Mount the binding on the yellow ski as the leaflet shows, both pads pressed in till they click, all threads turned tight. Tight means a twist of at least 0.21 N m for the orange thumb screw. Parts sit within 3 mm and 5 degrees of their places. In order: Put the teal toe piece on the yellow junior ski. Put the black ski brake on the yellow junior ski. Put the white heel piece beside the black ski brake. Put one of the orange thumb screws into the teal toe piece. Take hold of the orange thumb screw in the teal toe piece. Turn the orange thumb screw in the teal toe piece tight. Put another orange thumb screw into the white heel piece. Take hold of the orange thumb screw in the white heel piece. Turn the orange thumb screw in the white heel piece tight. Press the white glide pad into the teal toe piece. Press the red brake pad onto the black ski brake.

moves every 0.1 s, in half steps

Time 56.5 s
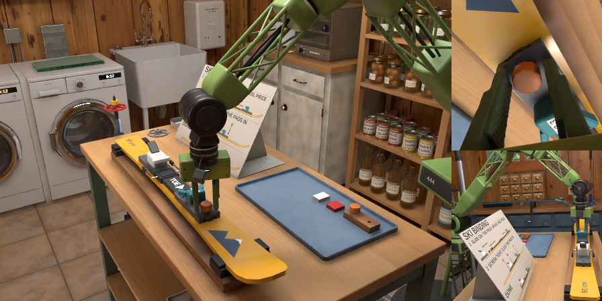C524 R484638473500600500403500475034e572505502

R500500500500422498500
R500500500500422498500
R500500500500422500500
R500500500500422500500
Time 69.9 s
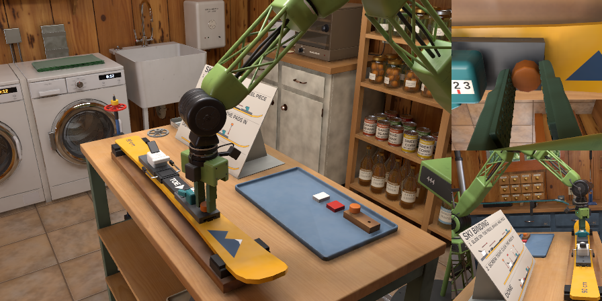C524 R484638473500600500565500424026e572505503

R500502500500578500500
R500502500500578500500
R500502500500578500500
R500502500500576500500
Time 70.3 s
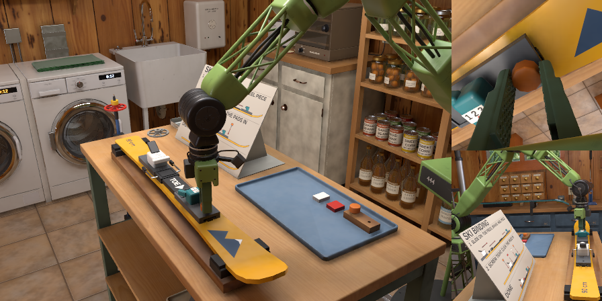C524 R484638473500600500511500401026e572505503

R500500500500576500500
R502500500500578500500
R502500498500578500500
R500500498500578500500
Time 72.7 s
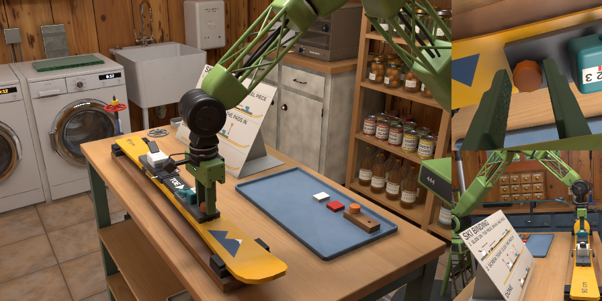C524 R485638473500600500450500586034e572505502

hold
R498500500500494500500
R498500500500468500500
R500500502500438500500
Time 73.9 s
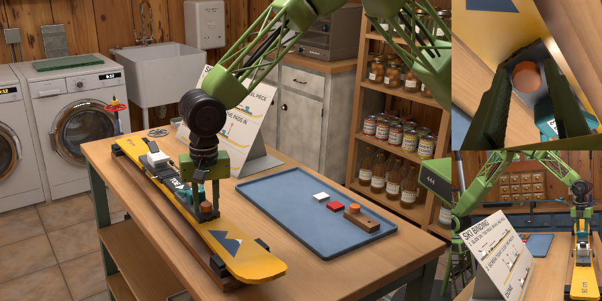C524 R485638473500600500403500475034e572505502

R500500500500422500500
R500500500500424500500
R500500500500424500500
R500500500500422500500
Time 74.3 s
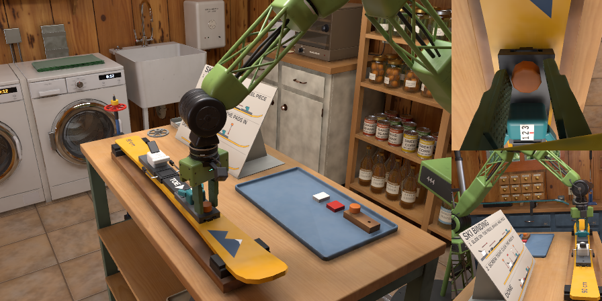C524 R484638473500600500433500426034e572505503

R500500500500422500500
R500500500500422500500
R500500500500422500500
R500500500500422500500
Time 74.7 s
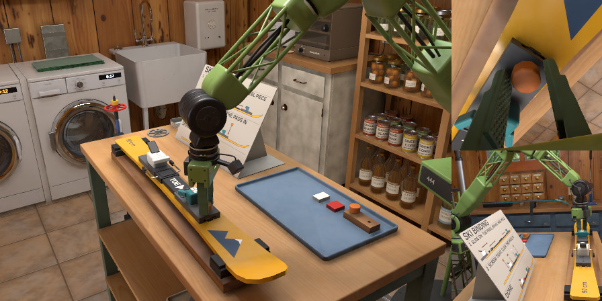C524 R484638473500600500480500402034e572505503

R500500500500422500500
R500500500500422500500
R500500500500422500500
R500500500500424500500
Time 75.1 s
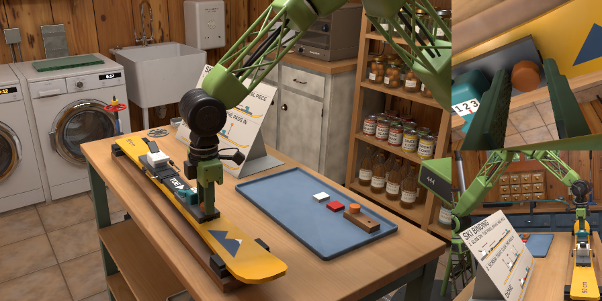C524 R485638473500600500545500411034e572505503

R500500500502424500500
R500500500502422500500
R500500500500422500500
R500500500500422500500
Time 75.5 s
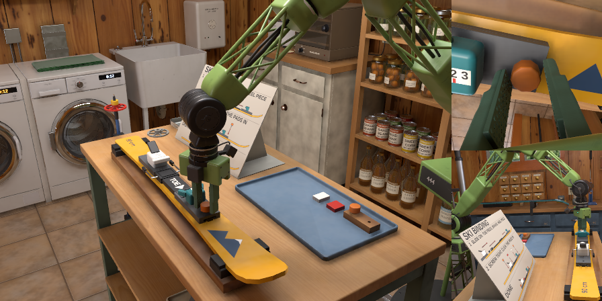C524 R484638473500600500587500451034e572505503

R500500500500422500500
R500500500500422500500
R500500502500422500500
R500500500500422500500
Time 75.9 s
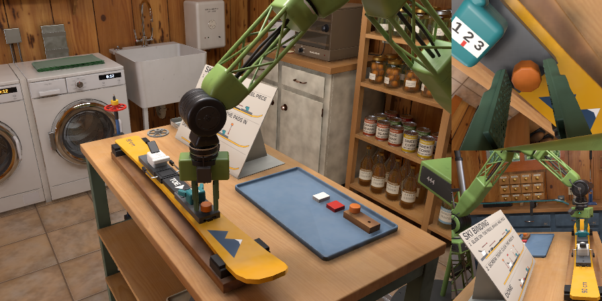C524 R485638473500600500600500509034e572505503

R500500500500422500500
R500500500500422500500
R500500500500424500500
R500500500500428500500
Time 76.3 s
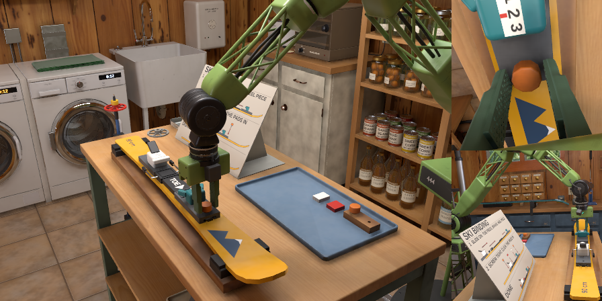C524 R485638473500600500578500563034e572505503

R500500500500456500500
R500500500500486500500
R500500500500498500500
R500500500
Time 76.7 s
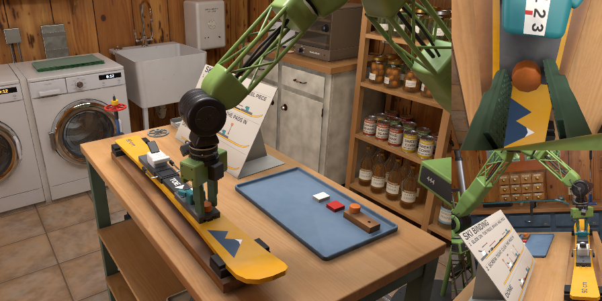C524 R485638473500600500564500577034e572505503

R500500500500500500483
hold
hold
hold
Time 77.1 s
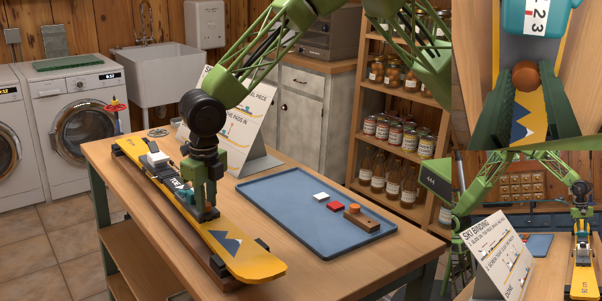C524 R485638473500600500563500577026e572505503

R500500500500506500500
R500500500500534500500
R500500500500562500500
R500500500500576500500
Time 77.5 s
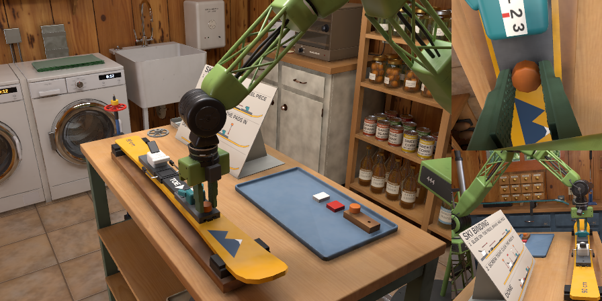C524 R485638473500600500585500553026e572505503

R500500500500578500500
R500500500500578500500
R500500500500578500500
R500500500500578500500
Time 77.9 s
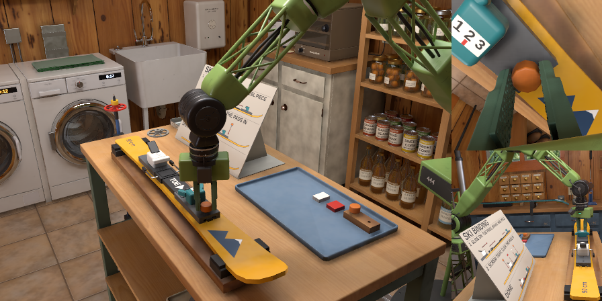C524 R484638473500600500600500504026e572505503

R500500500500578500500
R500500500500578500500
R500500500500578500500
R500500500500578500500
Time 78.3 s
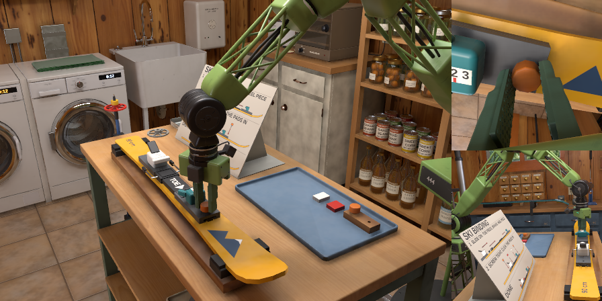C524 R484638473500600500581500441026e572505503

R500500500500578500500
R500500500500578500500
R500500500500578500500
R500500500500578500500
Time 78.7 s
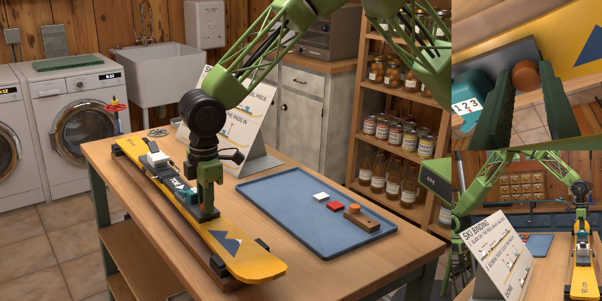C524 R484638473500600500533500406026e572505503

R500500500500578500500
R500500500500576500500
R500500500500576500500
R500500500500578500500
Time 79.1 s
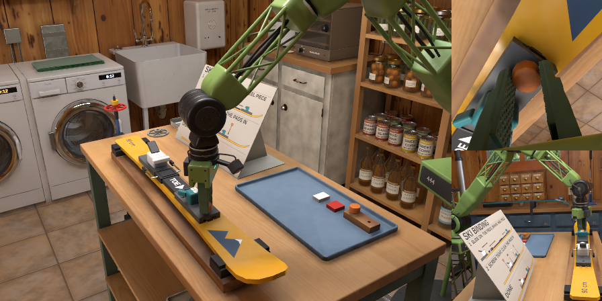C524 R484638473500600500475500403026e572505503

R500500500500578500500
R500500498500578500500
R500500498500578500500
R500500498500578500500
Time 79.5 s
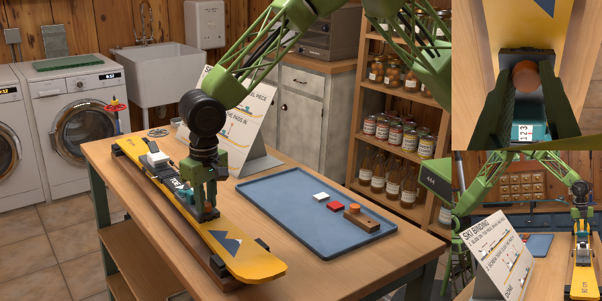C524 R484639473500600500425500434026e572505503

R500500500500578500500
R500500500500578500500
R500500498500578500500
R500500498500578500500
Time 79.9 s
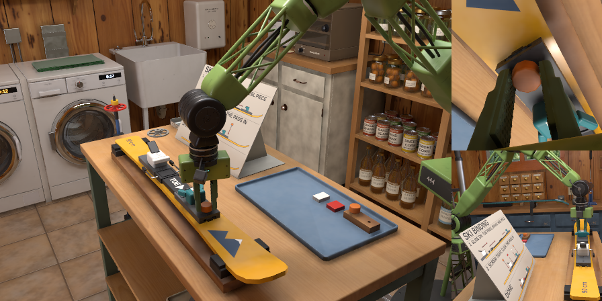C524 R484639473500600500401500487026e572505503

R500500498500578500500
R500500498500578500500
R500500498500578500500
R500500498500578500500
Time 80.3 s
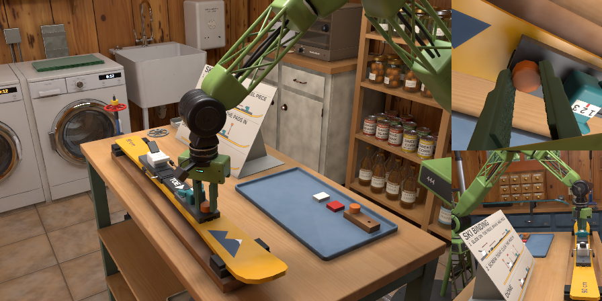C524 R485639473500600500410500544026e572505503

R500500498500580500500
R500500500500580500500
R500500500500574500500
R502500500500548500500
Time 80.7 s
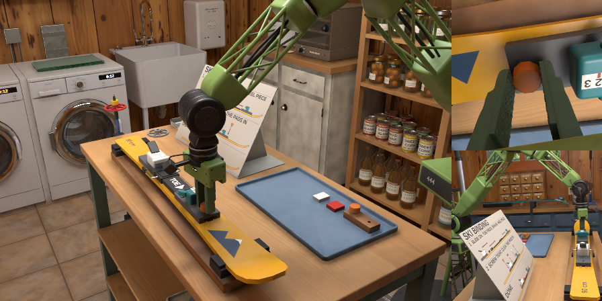C524 R484639473500600500446500584027e572505502

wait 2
R502500500500502500500
hold
R502500500500502500514
hold
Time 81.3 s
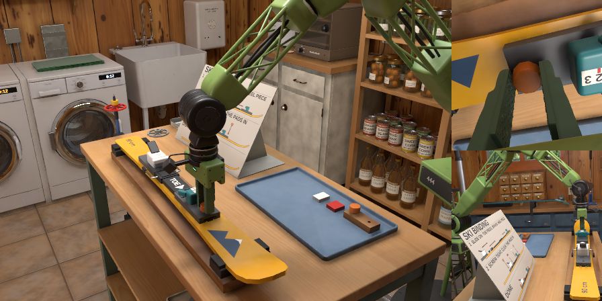C524 R484639473500600500449500586027e572505503

hold
hold
R500496500
R500480500
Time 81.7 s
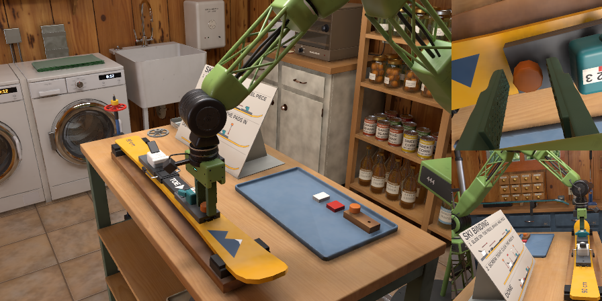C524 R485638473500600500450500587040e572505502

R504462501500496500500
R525456505500480500500
R547462508500464500500
R570474511500444500500
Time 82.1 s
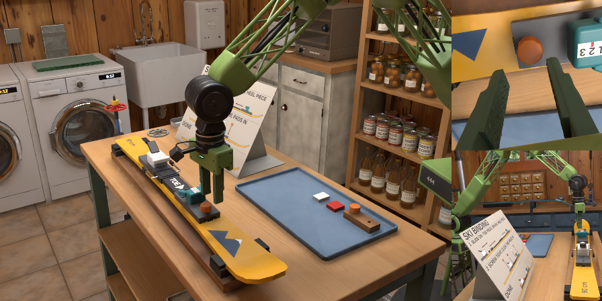C524 R490630474500600500438500578040e578499504

R587486515500430500500
R597496516500424500500
R597502516500422498500
R597508516502422498500
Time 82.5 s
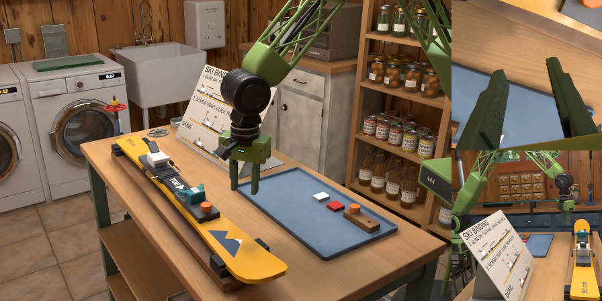C524 R507629477499600500408499540040e591488507

R597510516502422500500
R597512516500422500500
R595514518500422498500
R597516518500422498500
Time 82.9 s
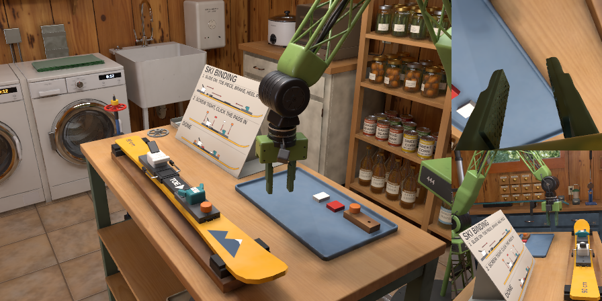C524 R529631480499600500402499481040e602480508

R599518517500422498500
R599518517500422498500
R599520517502422500500
R601522519502422500500
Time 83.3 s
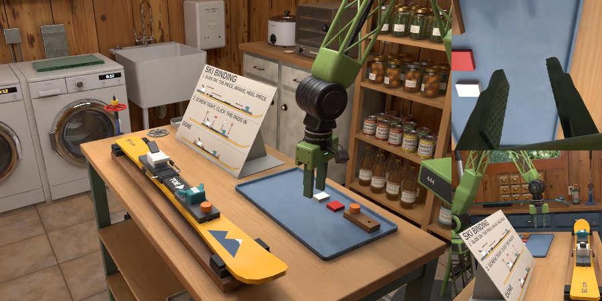C524 R550635484500600500429499429040e611475509

R603526519500424498500
R593528518500434498500
R581528516500448498500
R558526511500466498500
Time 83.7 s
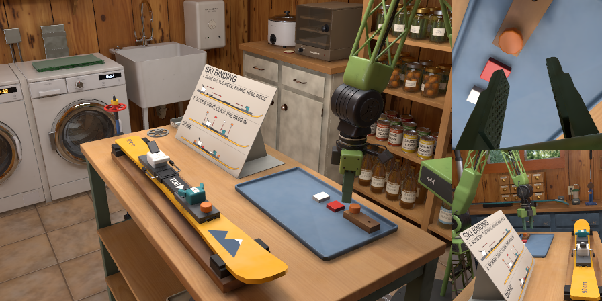C524 R573642489500600500479500402040e616473508

R535520506500482500500
R516512502
R504504501
R500500502502500498500
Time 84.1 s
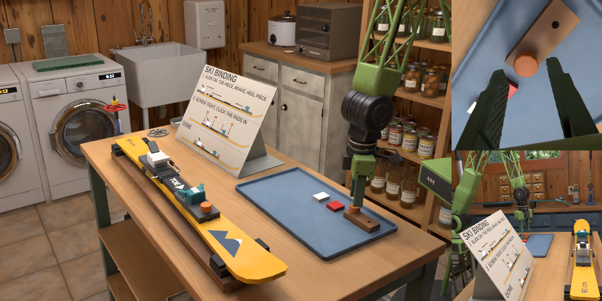C524 R578645489499600500488499401040e615473507

hold
R500500498500500500500
R500500500
hold
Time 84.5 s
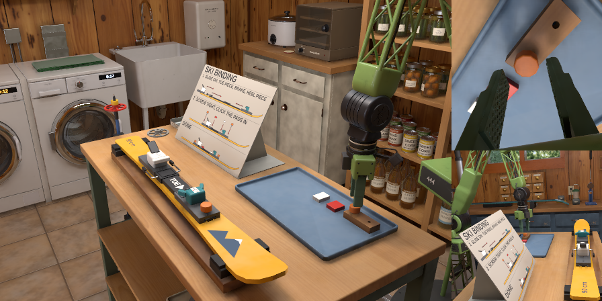C524 R578645490500600500488500401040e615473507

hold
hold
R500516500
R498530500500498500500
R498534500
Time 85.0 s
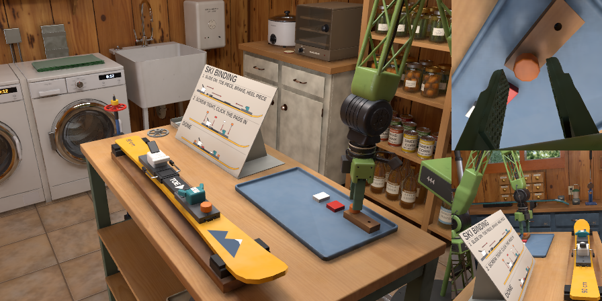C524 R578647490500600500488500401040e612475506

R500526500
R500516500
hold
hold
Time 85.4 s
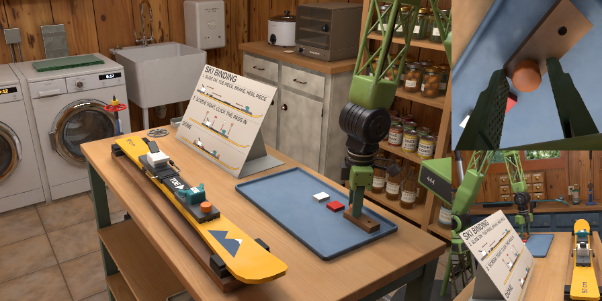C524 R578652490500600500489500401040e608478504

hold
R500500500500500500460
hold
hold
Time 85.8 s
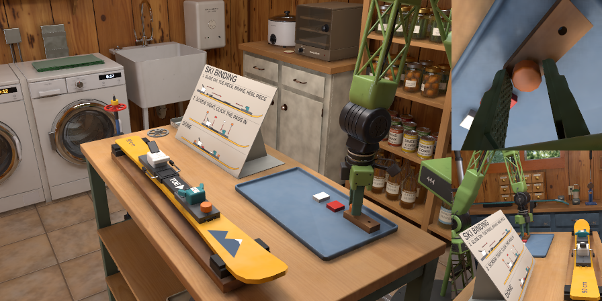C524 R578652490500600500489500401027e608478504

hold
R500496500
R500482500
R498468500
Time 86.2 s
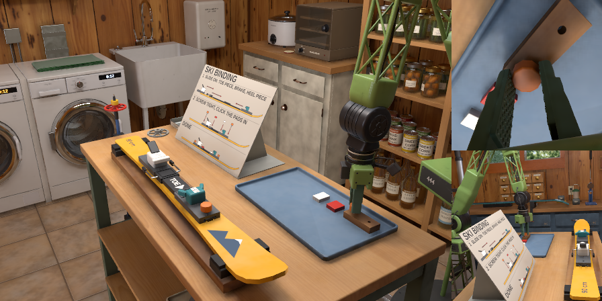C524 R578650490500600500489500401026e610477505

R488458504500494500500
R473456512500486500500
R449460523500472500500
R424466532500458500500
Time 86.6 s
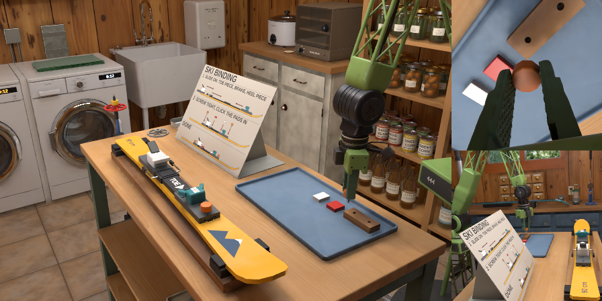C524 R574642491500600500496500400026e616472511

R406474538500450500500
R402476541500446500500
R401480543502442500500
R401482545502442502500
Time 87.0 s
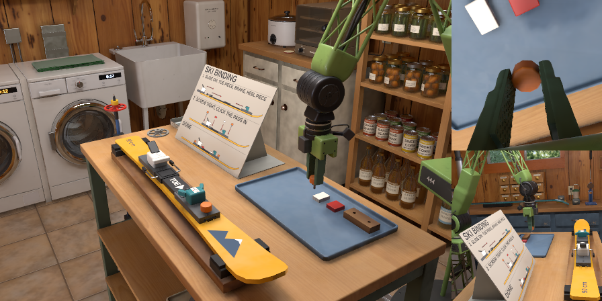C524 R551635501501600500540499408026e609474519

R401482547500442502500
R401482547500442502500
R401486547500440502500
R403484547500440502500
